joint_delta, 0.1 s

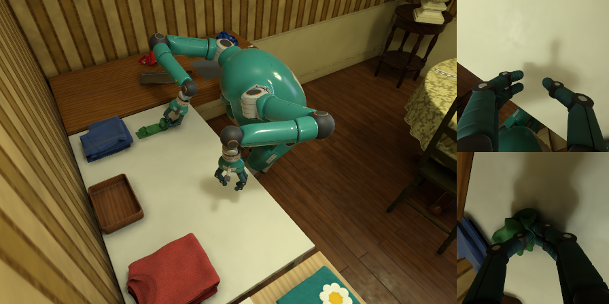R joints 135 37 -93 123 77 -93 -42, 438 -18 25, 46 -20 -87, -80 33 -50, 0, tips 0 -8 146, 12 5 147, -12 5 147. L joints 118 142 -83 125 -71 90 -22, 285 500 102, 0 -1 -100, 85 -52 1, 30, tips 0 24 146, 12 -23 146, -12 -23 147. Torso joints 316. Base. Camera 492 1160 958, -20 -68 -71, -96 29 -1

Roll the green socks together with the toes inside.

R497510517528522502516501t500533479i500476486m500476486 L500500500500500500500501t500499499i500500500m500500500 B500500500
